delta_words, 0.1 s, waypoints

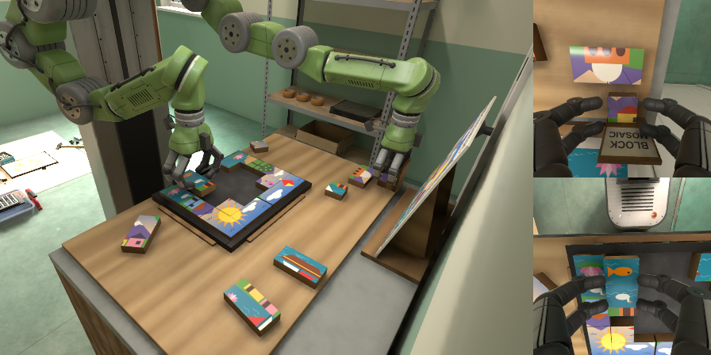R -145 422 611, 0 100 0, 62 0 79, 38, tips 18 -27 131, 18 26 131, -18 26 131, -18 -27 131. L 344 436 692, 2 100 -1, 60 0 80, 48, tips 18 32 130, 18 -32 130, -18 -32 130, -18 31 130. Base. Camera 1323, 3 55 83, 100 -5 0

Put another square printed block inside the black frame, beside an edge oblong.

R left 2 down 17 near 1 tipaway 0 close 14t500505498i500493497m500493497r500507497 L right 1 down 13 tipaway 0t500499500i500500500m500500500r500501500 B499500500
